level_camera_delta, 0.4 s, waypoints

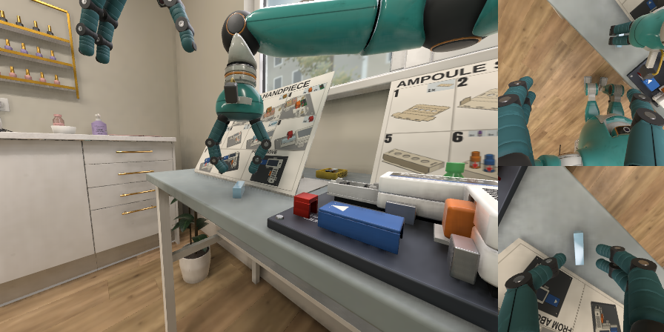R -22 38 327, -4 100 0, -100 -4 7, 42, tips 0 -30 146, 12 29 147, -12 29 147. L -157 -144 257, 0 100 0, 99 0 -14, 126, tips 0 75 145, 12 -74 147, -12 -74 147. Base. Camera 97, 0 12 99, 100 0 0

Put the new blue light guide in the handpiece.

R500504500500500500491t500505500i500496500m500495500 L500500499 B500501499
